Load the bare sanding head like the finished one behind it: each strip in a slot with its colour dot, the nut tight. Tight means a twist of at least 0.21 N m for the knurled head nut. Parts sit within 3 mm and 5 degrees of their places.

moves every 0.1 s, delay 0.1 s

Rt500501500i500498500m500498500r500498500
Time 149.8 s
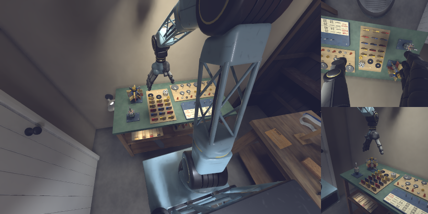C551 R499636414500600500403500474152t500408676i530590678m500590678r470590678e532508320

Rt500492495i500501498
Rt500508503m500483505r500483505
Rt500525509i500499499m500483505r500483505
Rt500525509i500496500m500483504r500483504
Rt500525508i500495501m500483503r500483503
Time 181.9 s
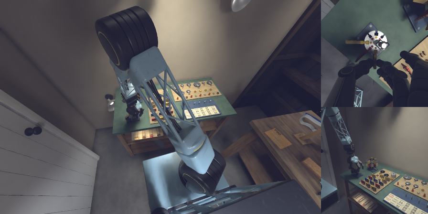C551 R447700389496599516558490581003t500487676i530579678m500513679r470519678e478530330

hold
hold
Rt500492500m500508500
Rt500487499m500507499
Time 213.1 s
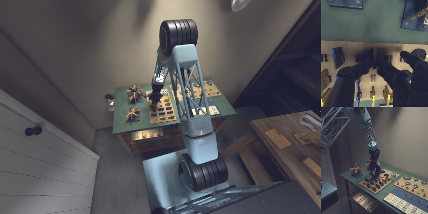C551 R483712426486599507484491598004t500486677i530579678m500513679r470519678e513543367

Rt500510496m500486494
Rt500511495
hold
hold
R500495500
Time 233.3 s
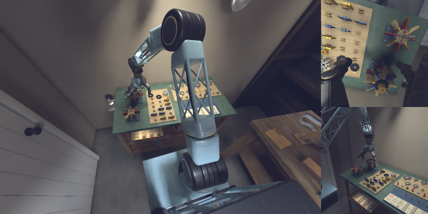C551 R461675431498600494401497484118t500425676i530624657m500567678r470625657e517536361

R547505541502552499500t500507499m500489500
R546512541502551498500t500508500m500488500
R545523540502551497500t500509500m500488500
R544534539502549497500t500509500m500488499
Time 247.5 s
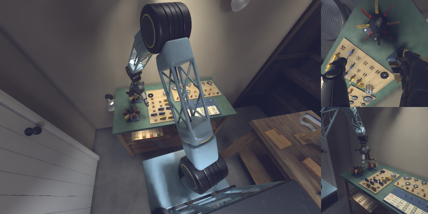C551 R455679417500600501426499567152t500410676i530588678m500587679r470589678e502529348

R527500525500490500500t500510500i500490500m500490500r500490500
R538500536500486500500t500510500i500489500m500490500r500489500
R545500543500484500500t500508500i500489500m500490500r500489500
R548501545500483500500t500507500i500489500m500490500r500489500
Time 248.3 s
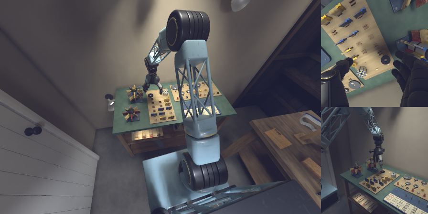C551 R488683447500600500405500531110t500429677i530562678m500562679r470562678e525541368

R547542545500483500500t500509500i500489500m500489500r500489500
R544544541500484500500t500510500i500490500m500490500r500490500
R537540535501486500500t500510500i500495500m500496500r500495500
R526528525501490500500t500510500i500497500m500496500r500497500
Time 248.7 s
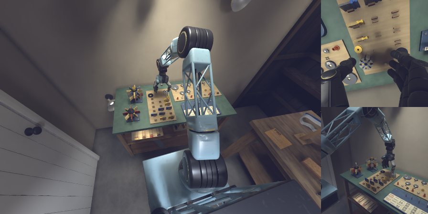C551 R505697463500600499400500510091t500437677i530551678m500551679r470551678e534555379

R513516513501495500500t500510500
R504507504501498500500t500499499m500499499
Rt500502499i500496499m500496499r500496499
Ri500499500m500500499r500499500
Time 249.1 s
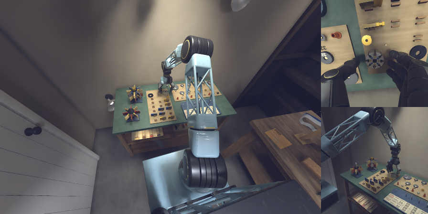C551 R512706470500600499400500500079t500445676i530548678m500548678r470548678e539564385

Rt500504500
Rt500505500m500501500
R500501500t500504500i500498500m500498501r500498500
R500503501t500501500i500501500m500500501r500501500
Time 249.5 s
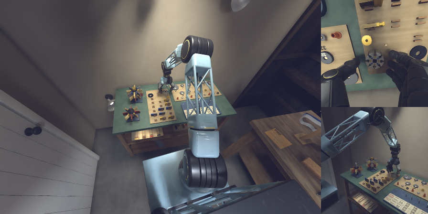C551 R512706470500600500400500500075t500448676i530547678m500547678r470547678e539564385

R499508501t500501500i500500499r500499500
R499514501501499500500t500501500i500501500m500501500r500501500
R499515500
R499511500
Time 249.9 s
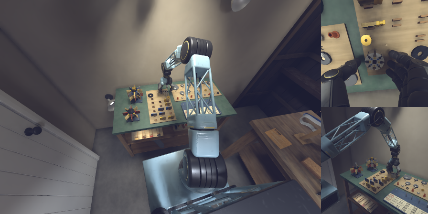C551 R512710471500600500400500499074t500449676i530547678m500547678r470547678e539566386

R499505501t500501500
R500502500
hold
hold
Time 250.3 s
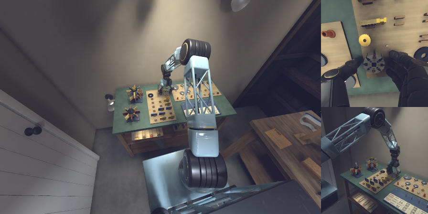C551 R512712471500600500400500499074t500450676i530547678m500547678r470547678e538567387

hold
Rt500503500i500496500m500496500r500496500
Rt500505500i500495500m500495500r500495500
Rt500505500i500495500m500495500r500495500
Rt500505500i500495500m500495500r500495500
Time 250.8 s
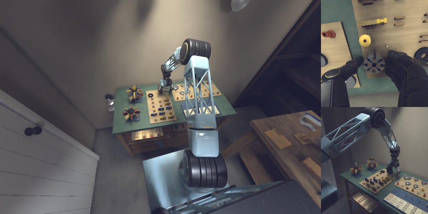C551 R512712471500600501400500499066t500453676i530543678m500543678r470543678e538567387

Rt500505500i500495500m500495500r500495500
Rt500505500i500495500m500495500r500495500
Rt500505500i500495500m500494500r500495500
Rt500505500i500495500m500494500r500495500
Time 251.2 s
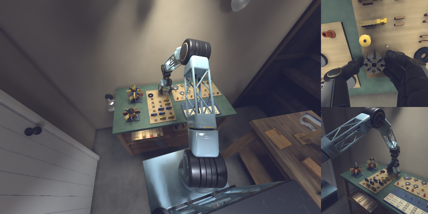C551 R512712471500600501400500499056t500458676i530538678m500538678r470538678e538567387

Rt500505500i500494500m500494500r500495500
Rt500500499i500494500m500500499r500495500
Ri500494500r500495500
Ri500494500r500495500
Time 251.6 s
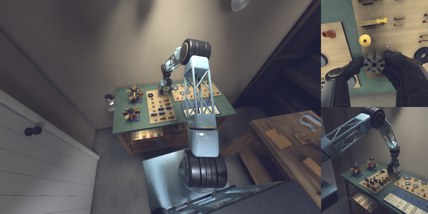C551 R512712471500600501400500499054t500459676i530531678m500537678r470532678e538567387

Ri500494500r500495500
Ri500494500r500495500
Rt500500501i500494500r500495500
Ri500494500m500500501r500495500
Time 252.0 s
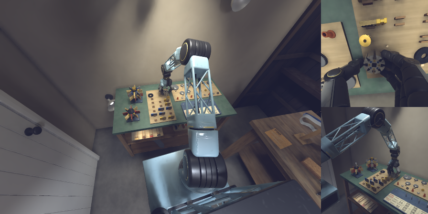C551 R512712471500600501400500499055t500459675i530525678m500537678r470527678e538567387

Ri500494500r500495500
Ri500498500r500495500
Rr500495500
Rr500494500
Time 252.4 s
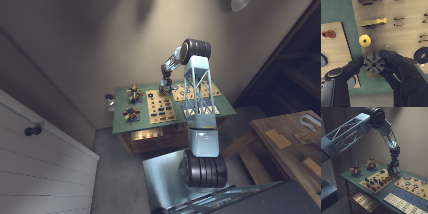C551 R512712471500600501400500499056t500458676i530522679m500537679r470521678e538567387

Rt500511498i500493498m500494499r500496499
Rt500521495i500488496m500489498r500492497
Rt500529491i500484494m500485496r500488494
hold
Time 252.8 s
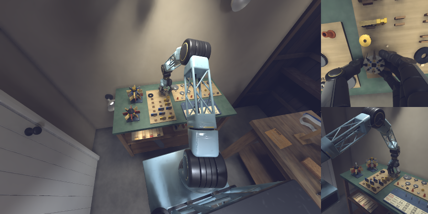C551 R512712471500600501400500499050t500461676i530519678m500535678r470519678e538567387

Rt500528492i500484495m500484496r500486495
R500498500
R500495500
R500490500
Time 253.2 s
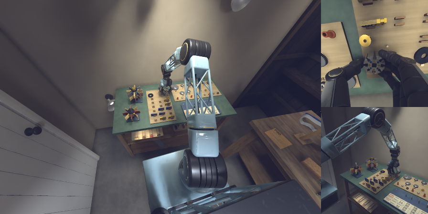C551 R512712470500600500400500499050t500462676i530519678m500535678r470519678e538567386

R496477497
R489460491500499500500
R477446481
R464441470500498499500e481454469
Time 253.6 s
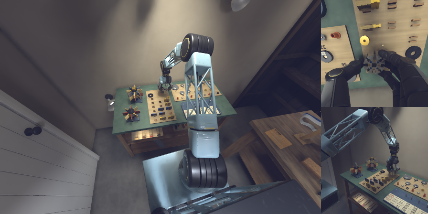C551 R507697467499600501400499498050t500462676i530519678m500535678r470519678e537556380

R454442462500497499500e476453464
R449444457499497500500e477456462
R449454456499497500500e479464466
R449469457499497500500
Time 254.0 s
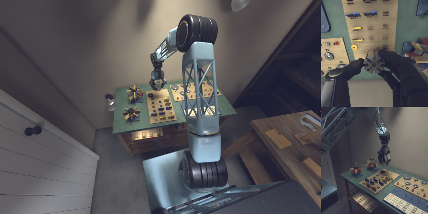C551 R487675450500600501400500494050t500462676i530519678m500535678r470519678e528538365

R448485456499497500500
R448495457499497500500
R449499457499497500500
R449500457499496500500
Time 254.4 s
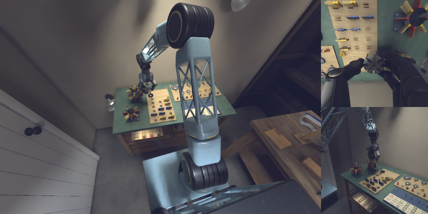C551 R465671432500600501401500490050t500462676i530519678m500535678r470519678e518531356

R449499457500496500500
R449499457500497500500
R451500458499497501500
R454500462499497501500
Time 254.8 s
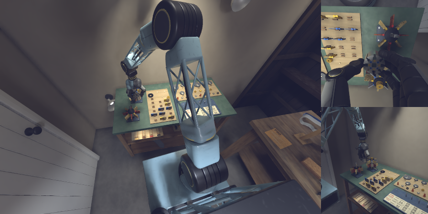C551 R444671414500600501401500485050t500462676i530519678m500535678r470519678e508529350

R465499470
R478499481500499500500
R491499492
R498499498
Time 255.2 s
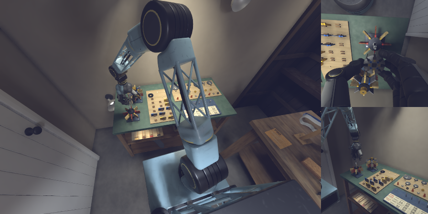C551 R433671405500600501402500483050t500462676i530519678m500535678r470519678e502529347

hold
hold
hold
R501500496
R502500491499500501500
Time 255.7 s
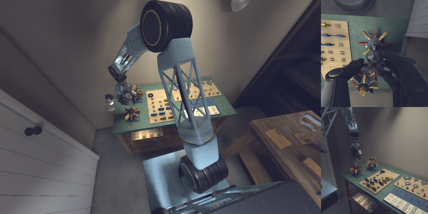C551 R433671405500600501401500483050t500462676i530519678m500535678r470519678e502529347

R503500486499499501500
R505500485499499501500
R503501487
R502501491499500500500
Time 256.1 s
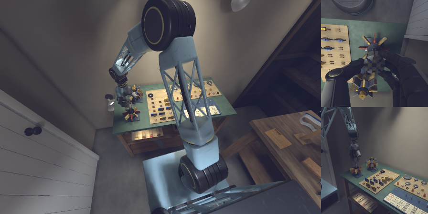C551 R435672400499600499402499482050t500462676i530519678m500535678r470519678e503527345

R501505495
R500508498
R500510500
R500511500
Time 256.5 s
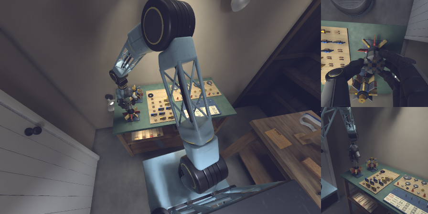C551 R435674398499600499402499482050t500462676i530519678m500535678r470519678e503527345

R500509500
R500506500
R501505500
R501505500
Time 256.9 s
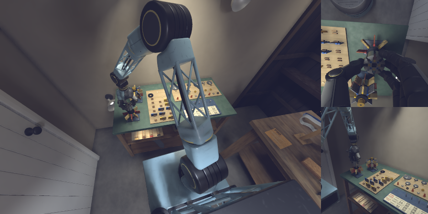C551 R435679398499600499402499482050t500462676i530519678m500535678r470519678e502529347

R500504500
R500501500
hold
hold
R500503500
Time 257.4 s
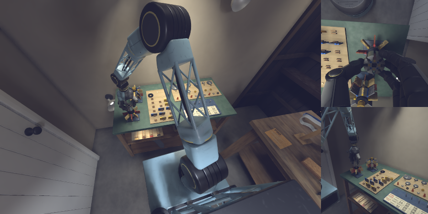C551 R435680398499600499402499482050t500462676i530519678m500535678r470519678e501530348

R500508500
R500512500
R500514500
R500514500
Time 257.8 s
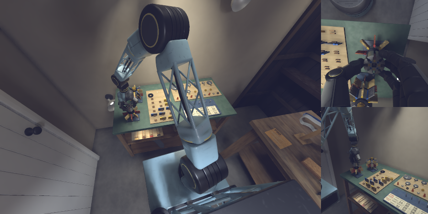C551 R435684398499600499402499482050t500462676i530519678m500535678r470519678e500532350

R500513500
R500509499
R500506499
R500503500
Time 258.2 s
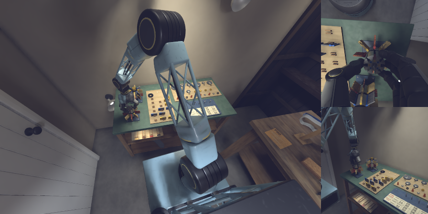C551 R435689398499600499402499482050t500462676i530519678m500535678r470519678e498534352

R500501500
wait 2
R500502500t500514497i500492497m500492498r500493498
Rt500499500i500499500m500499500r500499500
Ri500501500m500501500r500501500
R501501500
Rt500501500i500501500m500501500r500501500
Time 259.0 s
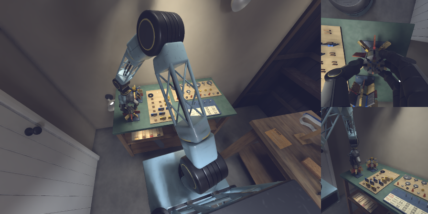C551 R435689398499600499402499482054t500459676i530520679m500536678r470520678e498534352

R501499500t500499500i500501500m500501500r500501500
R500494500t500496500i500505500m500505500r500505500
R500488500t500491500i500513499m500509500r500514500
R501475500500501501500t500487500i500521499m500511500r500522500
